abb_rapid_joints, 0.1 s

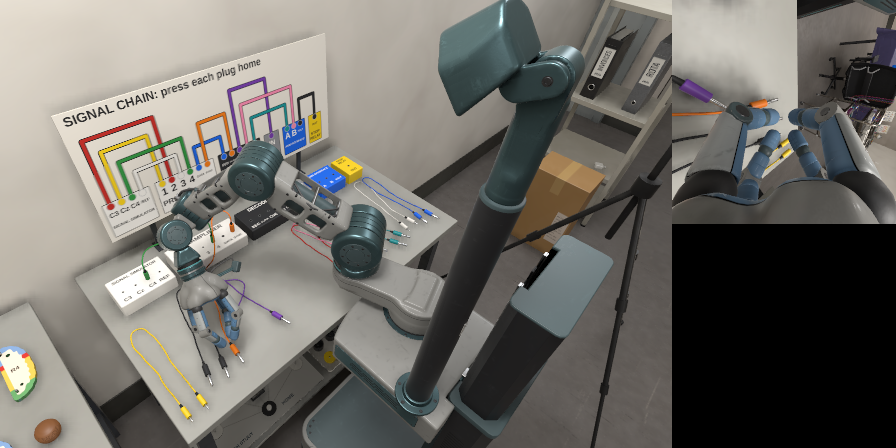R joints -17 -16 51 90 -62 60 -46, 348 349 77, -68 7 -73, -44 76 48, 24, tips 0 -22 157, 21 0 157, 0 21 158, -21 0 157. Torso joints 588. Base. Camera -167 577 965, 47 -54 -70, -72 -69 6
MoveAbsJ [-17.4,-15.8,50.9,90.1,-61.5,60.4,-45.9], vmax, fine, tool0;
g_MoveTo 24.1;
Set_thumb [0.0,-21.6,157.3];
Set_index [21.4,0.0,157.4];
Set_middle [0.0,21.5,157.5];
Set_ring [-20.9,0.0,157.3];
Set_torso [588.1];
Set_base [0.0,0.0,0.0];

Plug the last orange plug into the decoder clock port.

MoveAbsJ [-16.1,-17.2,51.4,91.1,-59.3,59.4,-48.4], vmax, fine, tool0;
g_MoveTo 24.2;
Set_thumb [0.0,-21.8,157.2];
Set_index [21.1,0.0,157.2];
Set_middle [0.0,22.0,158.0];
Set_ring [-21.2,0.0,157.4];
